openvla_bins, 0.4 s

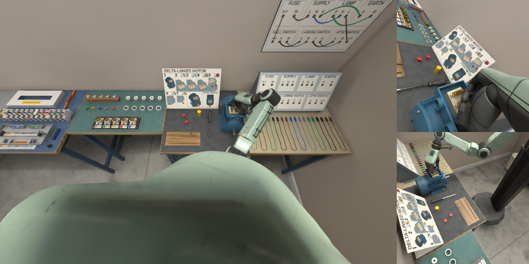R 248 -142 902, -3 44 90, -54 -76 36, 0, tips 22 44 129, 25 67 131, 8 53 86, -14 49 78. Base. Camera 914, 0 -48 -88

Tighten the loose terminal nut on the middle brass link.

128 128 128 128 128 128 5 121 128 128 134 128 128 128 128 128 128 128 128 128 128 128
